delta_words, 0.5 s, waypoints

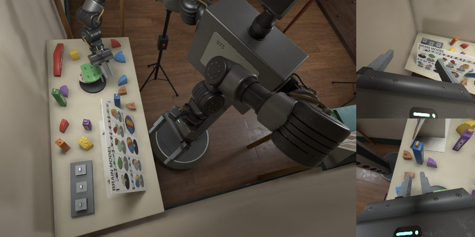R -164 981 643, 38 77 -51, -80 0 -60, 23. L 80 624 175, -51 71 -49, -39 31 87, 110. Base. Camera 1955, 19 90 39, 98 -21 0

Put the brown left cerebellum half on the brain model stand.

R right 105 up 8 near 68 cw 11 open 5 L right 1 B500500500
